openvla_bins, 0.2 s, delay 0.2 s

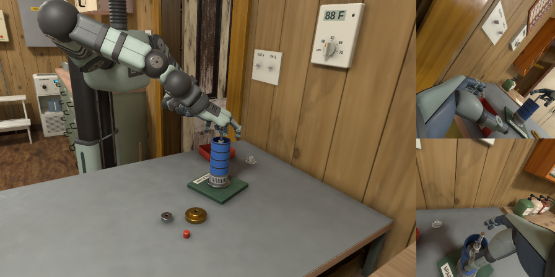R 39 -19 807, 11 64 76, 96 14 -25, 80, tips 13 -7 104, 20 86 105, 5 86 105, -8 34 55. L -40 -99 1157, 8 40 -91, -100 0 -9, 80, tips 12 7 104, 18 -86 105, 3 -85 105, -10 -86 102. Base. Camera 470, 4 -93 -37

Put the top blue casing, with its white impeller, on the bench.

127 135 131 128 128 128 224 128 132 128 128 123 128 128 123 128 128 128 128 128 128 128 128 128 128 251 128 128 128 128 128 128 128 128 128 128 128 128 128 128 128
